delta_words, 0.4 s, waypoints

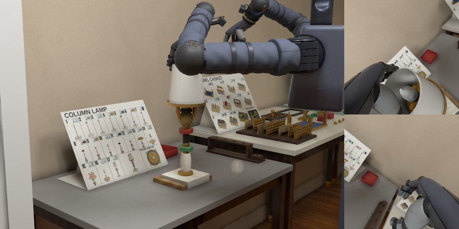R 259 86 1869, 0 100 0, -76 0 65, 50, tips 15 14 124, 24 79 125, 6 79 125, -10 40 67, -21 39 60. L 53 137 1597, 0 100 1, 61 0 -79, 96, tips 15 14 122, 21 -109 122, 4 -105 125, -12 -102 122, -28 -101 104. Base. Camera 560, 0 19 98, 100 0 0

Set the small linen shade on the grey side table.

R right 0 open 1t500500500i500500500m500500500r500501499l500500500 L left 3 up 153 near 1 tipaway 0 close 6t500485503i499512503m501503501r500500500l500499500 B500500500
